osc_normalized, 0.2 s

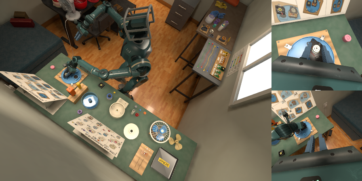R 519 -223 278, 67 24 -70, 34 -94 -1, 15. L 684 -2 70, 65 15 -75, 23 -97 0, 34. Base. Camera 419 740 1273, -27 -33 -91, -95 27 18

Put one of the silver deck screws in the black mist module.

[0.000, 0.000, 0.000, 0.000, 0.000, 0.000, 0.73, -0.013, -0.005, 0.147, 0.001, 0.001, -0.014, 0.38, 0.000, 0.000, 0.000]
